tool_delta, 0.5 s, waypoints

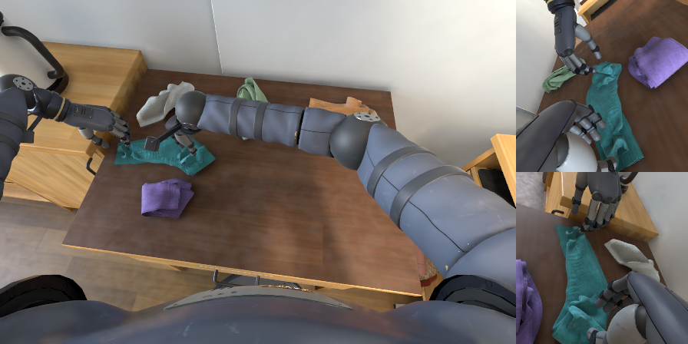R -194 585 388, 8 99 -7, -71 10 70, 30, tips 15 25 125, 21 69 126, 4 69 126, -12 70 122, -27 71 109. L -407 591 405, 0 100 0, -99 0 -16, 38, tips 15 -24 124, 21 -83 126, 4 -70 125, -13 -71 121, -28 -73 109. Base. Head 0 62. Camera 1457, 0 88 47, 100 0 0

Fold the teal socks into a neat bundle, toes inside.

R394347486489501505500t500500500i500500500m500500500r500500500l500500500 L519444479497500541495t500501500i500513500m500499500r500500500l500500500 B500500500
